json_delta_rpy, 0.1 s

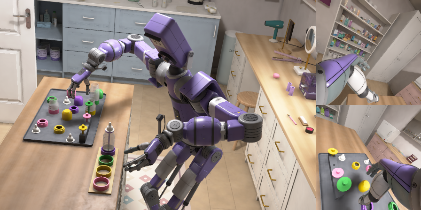R 414 -375 152, 0 1 -100, 99 14 0, 70, tips 15 4 125, 24 89 126, 6 89 125, -10 41 66. L 513 381 258, 82 -39 -42, -43 -90 0, 80, tips 15 1 124, 24 -94 126, 6 -94 125, -10 -40 66. Base. Camera 1128 1507 1155, -48 -75 -46, -86 49 10

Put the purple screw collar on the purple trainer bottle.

{"right": {"position": {"x": 0.6, "y": -19.5, "z": -12.3}, "rotation": {"roll": -0.2, "pitch": 0.1, "yaw": -1.7}}, "left": {"grip": 0.84}}
